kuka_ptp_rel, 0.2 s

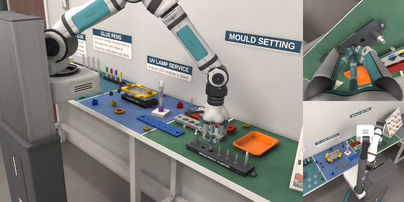R joints 54 49 91 0 40 -54, 403 -470 68, 0 0 -100, 100 0 0, 2, tips 0 -10 145, 9 -3 145, 6 6 145, -5 7 145, -8 -4 145. Torso joints 737. Base. Camera -470 -1050 633, 64 67 -37, 72 -69 1

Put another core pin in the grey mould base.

PTP_REL {A1 -0.02, A2 -0.16, A3 0.18, A4 0.00, A5 -0.02, A6 0.02}
GRIP(0.0)
